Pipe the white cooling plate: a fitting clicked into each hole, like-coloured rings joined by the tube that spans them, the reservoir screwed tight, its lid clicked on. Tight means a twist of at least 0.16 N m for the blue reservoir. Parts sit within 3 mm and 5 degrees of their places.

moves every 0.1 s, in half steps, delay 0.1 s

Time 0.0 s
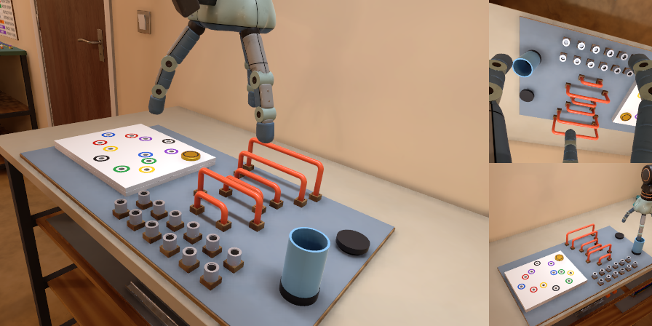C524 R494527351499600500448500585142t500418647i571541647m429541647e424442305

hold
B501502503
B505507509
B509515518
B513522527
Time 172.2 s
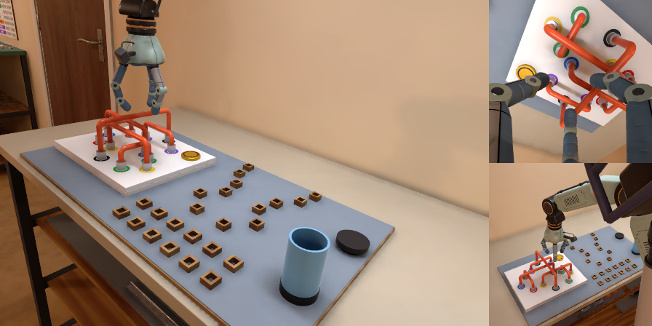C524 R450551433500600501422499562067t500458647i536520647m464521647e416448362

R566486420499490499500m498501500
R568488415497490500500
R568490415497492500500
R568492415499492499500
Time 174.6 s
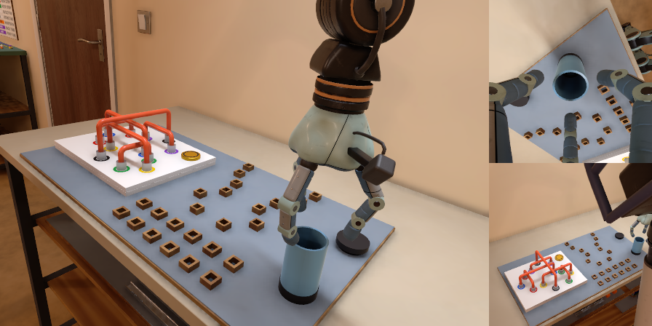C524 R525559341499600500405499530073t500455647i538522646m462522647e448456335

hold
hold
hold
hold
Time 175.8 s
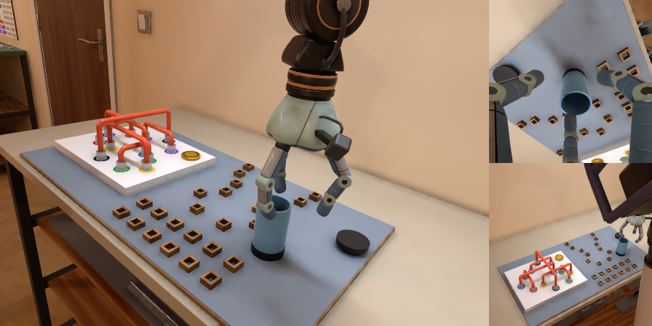C524 R518559358500600500405500530073t500455647i538522646m462522647e443454341

R495500511
hold
hold
R496502510
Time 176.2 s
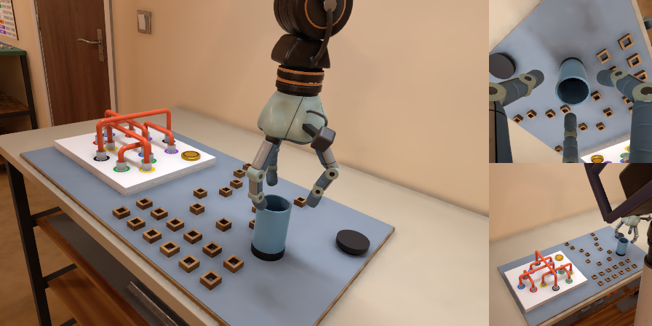C524 R517559360499600500405500530073t500455647i538522646m462522647e443454342

R490502519
R493502513
hold
R500500500
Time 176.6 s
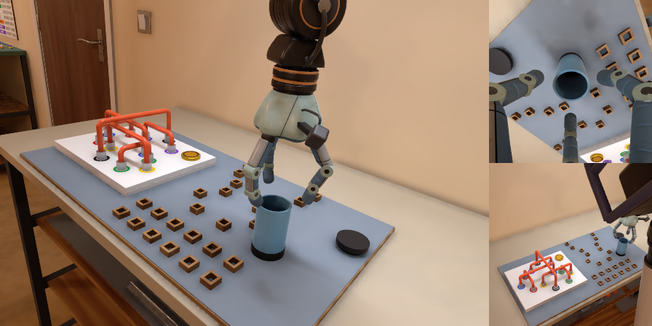C524 R516559363499600500405500530073t500455647i538522646m462522647e443454343

hold
R500502500t500505500i496498500m504497500
R500518500
R500534500t500505500i496498500m505498500
R500542500t500505500i496498500m505498500
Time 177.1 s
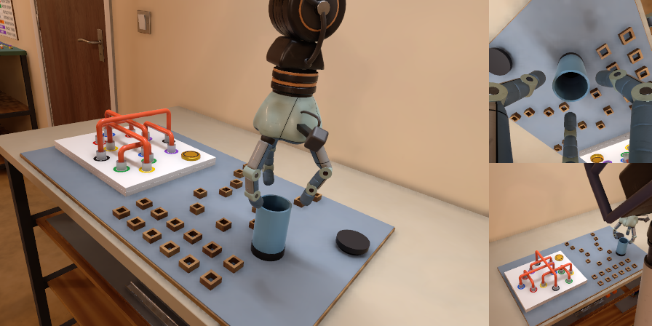C524 R516562363499600500405499530066t500459647i536521646m464520647e444455343

R500542500t500505500i496498500m505498500
R500534500t500505500i496498500m505497500
R500518500501500499500t500505500i496497500m505497500
R500508500t500505500i496497500m500499500
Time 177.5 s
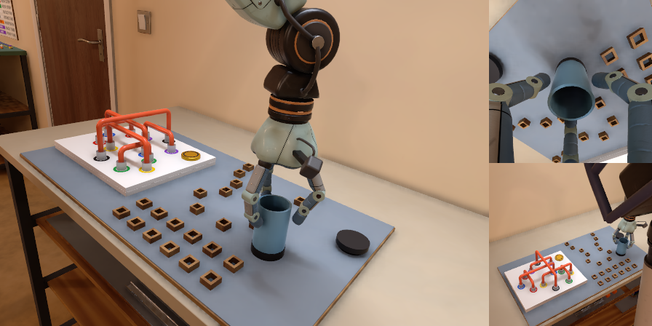C524 R516570363499600500405499530054t500466647i531518647m470518647e447458344

Rt500505500i496497500
Rt500506500i496498500
Rt500503499i496498499m507496498
Rt500508497i490494496m514492495
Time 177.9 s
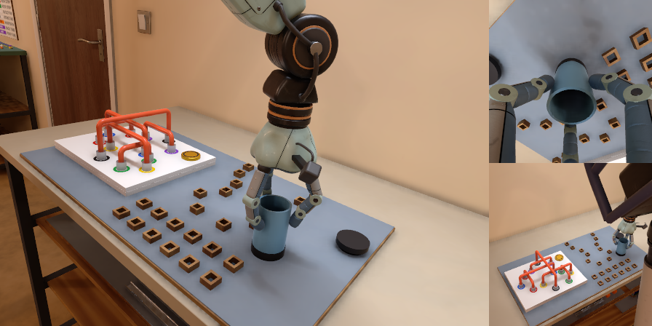C524 R516570363500600500405500530050t500469647i529517647m469518647e447458344

R500498500t500512495i484490494m520489493
R499484501500498500500t500513495i483490493
R494468509500494500500i483491494
R481456534500484500500
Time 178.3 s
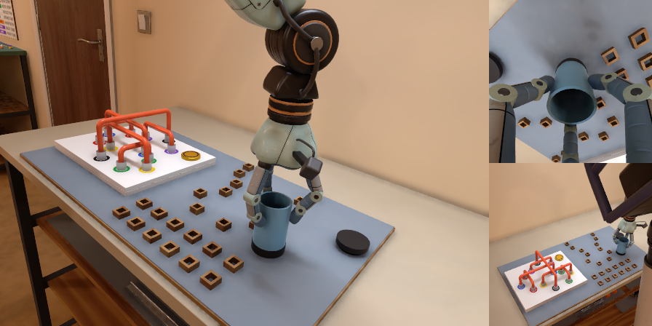C524 R515567364500600500404500528047t500470646i529516646m472517646e445456344

R467452560500476500500
R456460580500472500500
R452468590500468500500
R451476591500468500500
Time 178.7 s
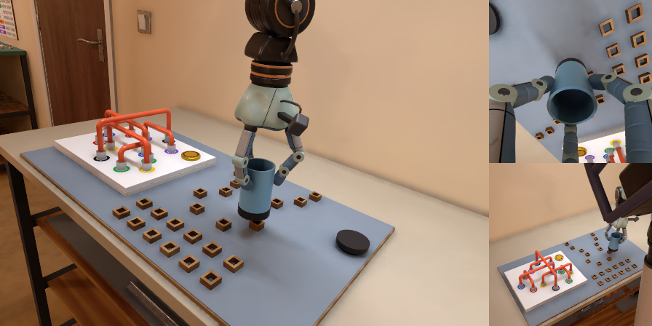C524 R506558380500600500400500507047t500470646i528516646m472517646e437452348

R451480591500468500500
R452484593501468501500
R451486591501470501500
R451490591501470501500i482492494
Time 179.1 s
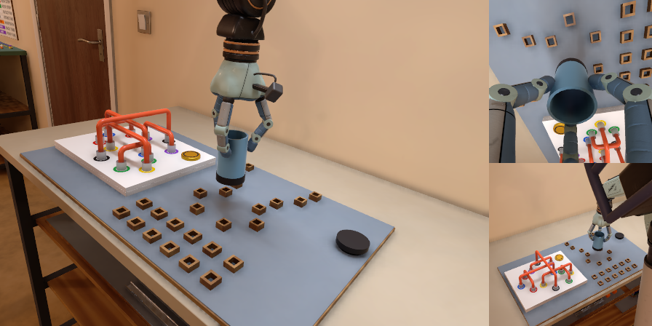C524 R496555400500600500401500484047t500470646i528516646m472517646e432452355

R449490596500468500500
R448494594500468500500
R449498593501470501500
R451502591501470501500
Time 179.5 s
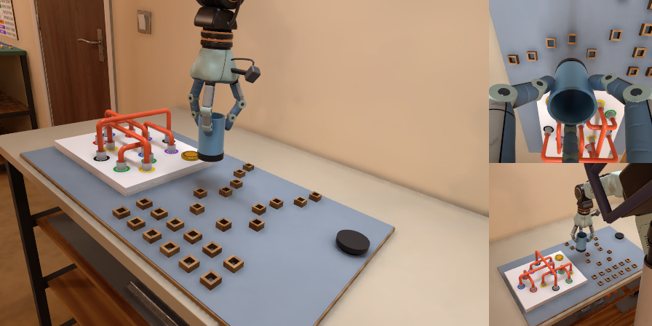C524 R484553421500600500408500460047t500470646i528516646m471516646e429455363

R452506590501470501500
R458512579501472501500
R467518560500478500500
R479522536500486500500
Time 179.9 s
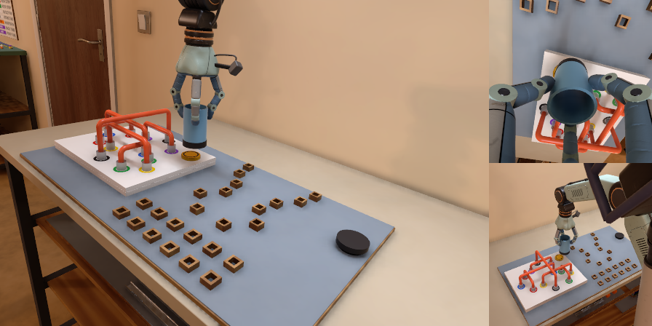C524 R475556438500600499418499442047t500470646i528517646m471516646e428460372

R490520516501492501500
R499512504
hold
Ri483492493m518491493
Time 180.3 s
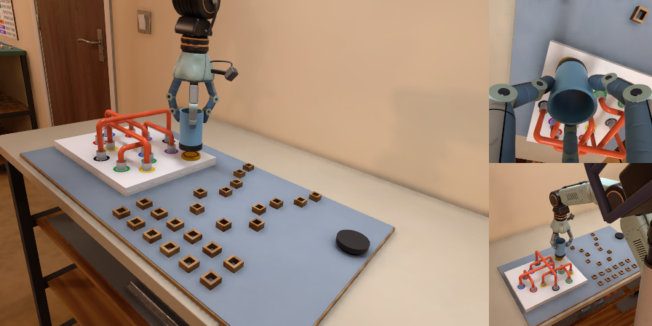C524 R474559440499600500420499439047t500470646i528517646m471516646e429462374

hold
R500502500
R500510503
R500518508
R500522506
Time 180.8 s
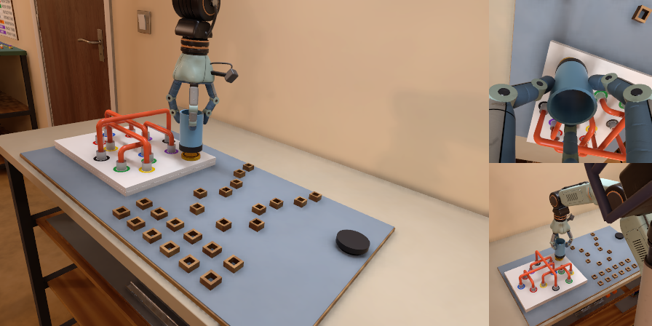C524 R474561441499600500420499439047t500470646i528517646m471517646e429463375

R500520503m518492494
R500516500501500499500
R500512500
R500506500
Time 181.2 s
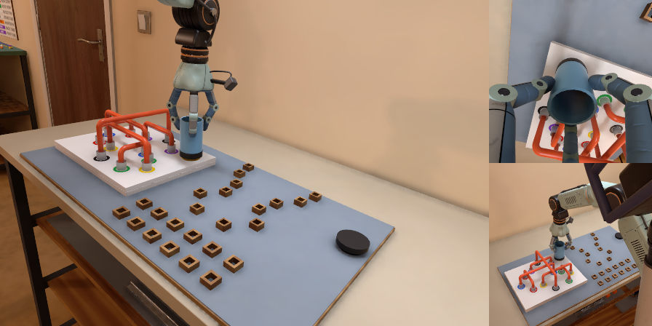C524 R474564441500600500420500439047t500470646i528516646m471517646e430464376

hold
hold
R499504499500544500500
R499504499500590500500
R500504500500606500500
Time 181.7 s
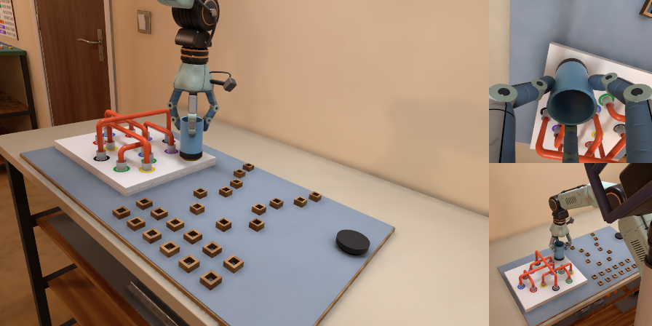C524 R474564441500600500409500459047t500470646i528516646m472517646e430464376

R500504500501608501500
R499504501501608501500
R499504501500608500500t500511496i482493494
R499504501500606500500
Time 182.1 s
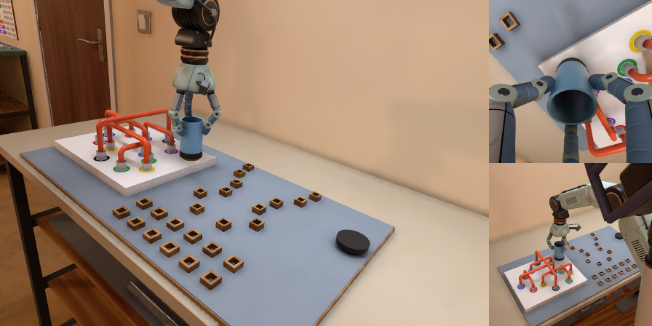C524 R474564441500600501407500537047t500471646i529516646m472517646e430464376

R500504503501608501500
R500504503501608501500
R500504503501606501500i481495494m517491494
R501504504500608500500
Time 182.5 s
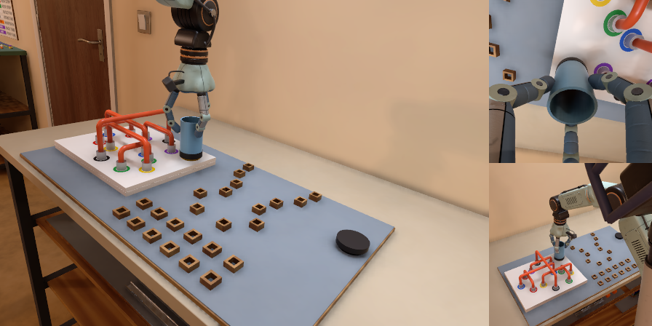C524 R474564440500600500463500593047t500470646i529516646m473517646e429464375

R501504504500608500500
R501504504501610501500
R501504504503610500500
R503504503501606499500
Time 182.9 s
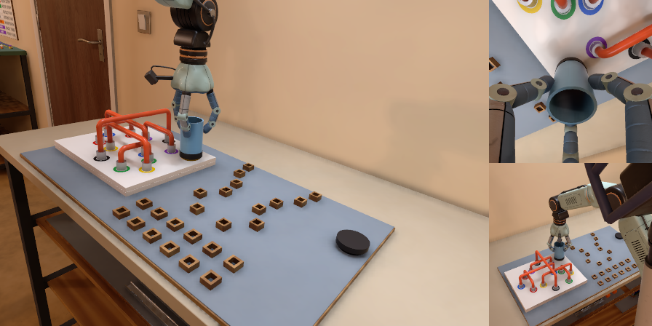C524 R473564440500600500542500591047t500470646i529516646m472516646e429464376

R504504504501606501500
R504504504501608501500
R504504501501608499500
R504504501501608499500
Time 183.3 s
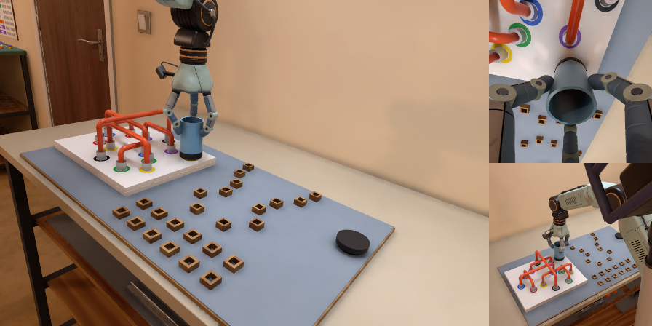C524 R473565441500600500595500532047t500469646i528515646m472516646e429464376

R504504501501606501500
R504504501501608501500
R504504501501608499500
R504504501501608499500
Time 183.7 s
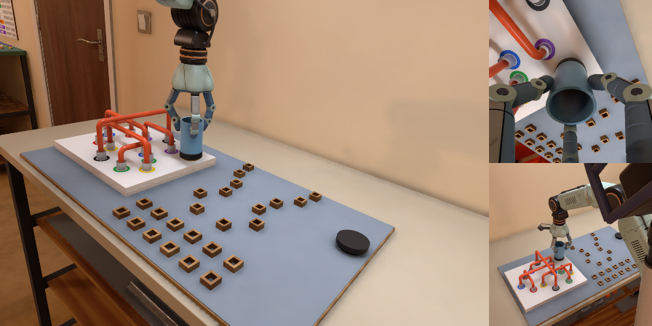C524 R473565441500600500589500454047t500469646i528516646m472516646e429464376

R504504499500608500500
R504504499500608500500
R504504499500608500500
R504504499501608499500
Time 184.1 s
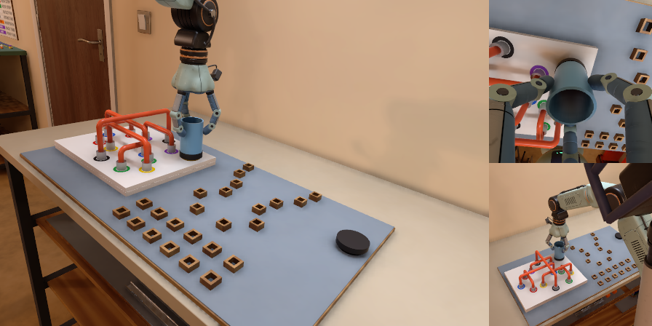C524 R474565441500600500528500404047t500470646i528516646m471516646e430464376

R501504499501600499500
R501504499500562500500
R501504499500524500500
hold
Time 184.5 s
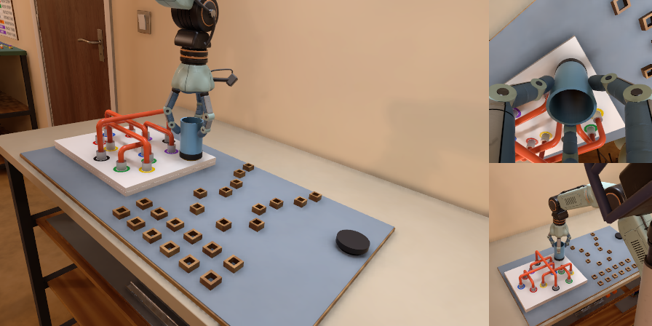C524 R474565441500600500471500404047t500470646i527517646m471516646e430464376

R501504499500500500500
hold
hold
R500500500
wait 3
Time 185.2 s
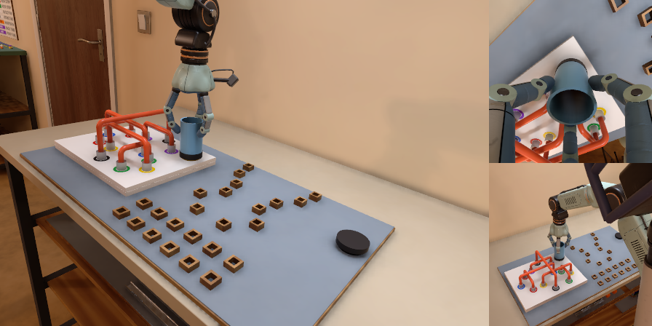C524 R474565441500600500471500404047t500470646i527517646m471516646e430464376

R501502499t500510497i485494495m516494495
R501504499500496500500t500504499i494497498m507497498
R501504499500492500500t500499500i501500500m499500500
R501504499500482500500t500497500i503501500m498501500
R499504499499444499500t500495500i504502500m497503500
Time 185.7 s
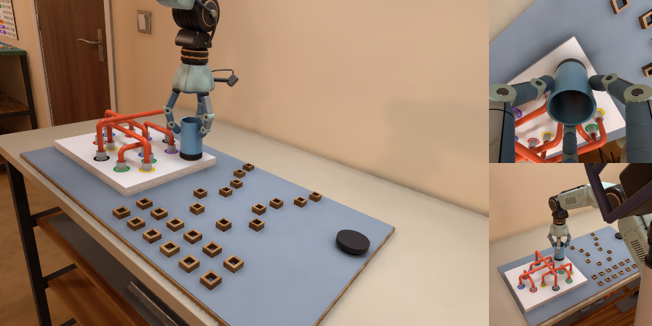C524 R474565441499600500478500402051t500468646i529517646m469516646e430465376

R500504500499408499500t500493500i506503500m496504500
R500500500500390500500t500493500i504502500m497503500
R500500500500388500500t500496500m499501500
R500500500500388500500t500499500
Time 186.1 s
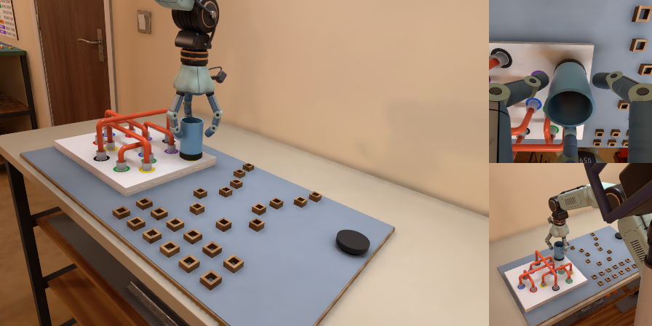C524 R474565441500600500552500415063t500460646i533520646m466520646e430465376

R500500500500386500500
R500500500499388499500
R500500500499388499500
R500500500500386500500
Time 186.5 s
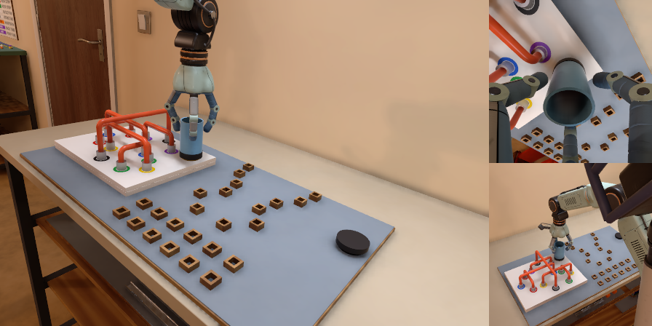C524 R474565441501600500599499485062t500461646i534520646m466519646e430464376

R500500500500388500500
R500500500500388500500
R500500500499386499500
R500500500499386499500
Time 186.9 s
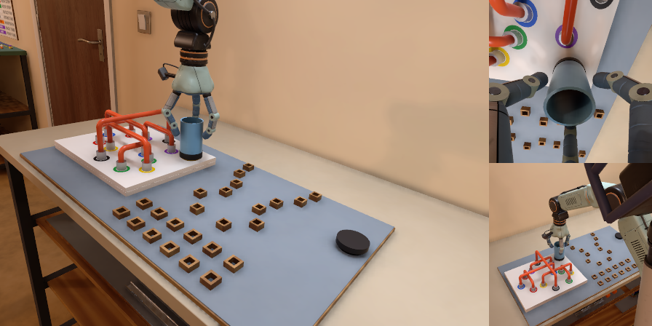C524 R474565441501600500576499565062t500461646i534520646m466519646e430464376

R500500500497388500500
R500500500497388500500
R500500500500386500500
R500500500500386500500
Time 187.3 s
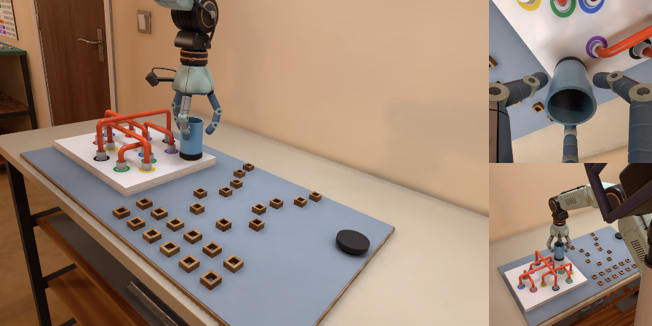C524 R474565441500600500500500600062t500461646i534520646m466519646e430464376

R500500500499386499500
R500500500499388499500
R500500500500388500500
R500500500500386500500
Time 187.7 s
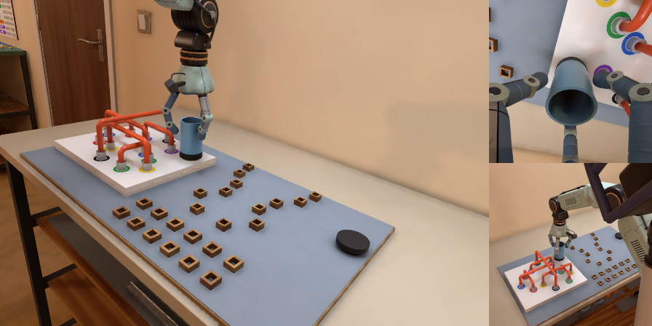C524 R474565441500600501424499565062t500461646i534520646m466519646e430464376

R500500500499386499500
R500500500499384499500
R500500500499386499500
R500500500499388499500
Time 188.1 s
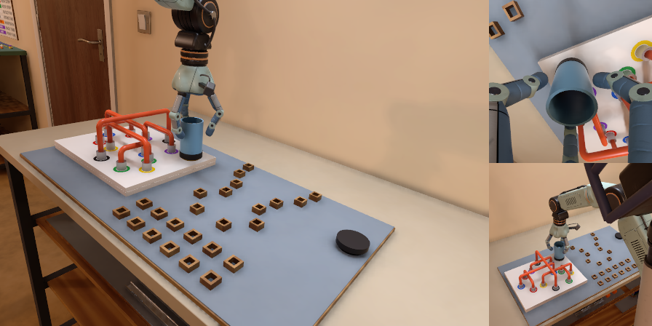C524 R474565441500600500401500484062t500461646i534520646m466519646e430464376

R500500500500394500500
R500500500500434500500
R500500500500478500500
hold
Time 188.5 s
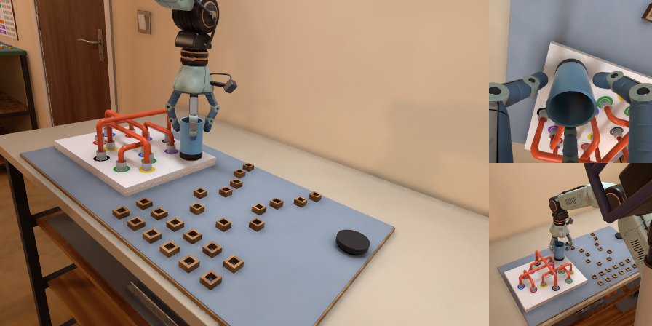C524 R474565441500600500422500438062t500461646i534520646m466519646e430464376

hold
Rt500504500i497498500m504498500
R500500500500502500500
R500500500500504500500t500504500m504498500
R500500500500512500500t500504500i497498500m504498500
R500500500500548500500t500504500i497498500m504498500
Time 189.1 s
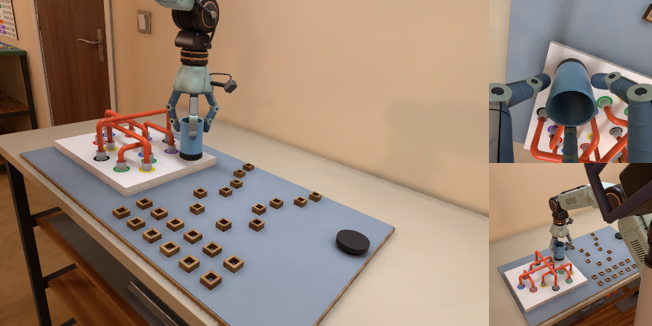C524 R474565441500600500420500440055t500465646i531518646m469518646e430464376

R500500500500586500500t500504500i497498500m500499500
R500500500500602500500t500504501i501501501m499500500
R500500500500606500500t500502500i497499500m504497499
R500500500501606501500t500506498i490495497m511493497
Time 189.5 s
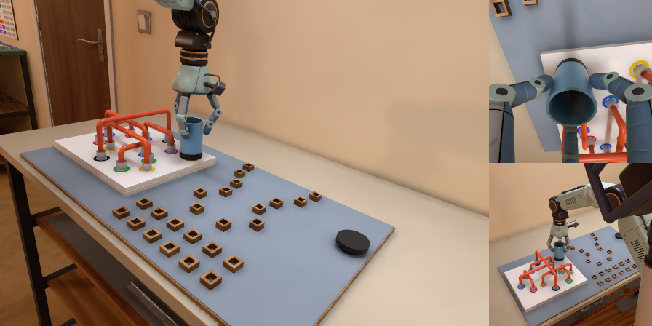C524 R474565441500600500400500499052t500468647i531517647m470518647e430464376

R500502500501606501500t500511496i482491494m517490494
R500500500500606500500t500512495i481491493m517490493
R500500500500608500500m516491494
R501500501501606501500
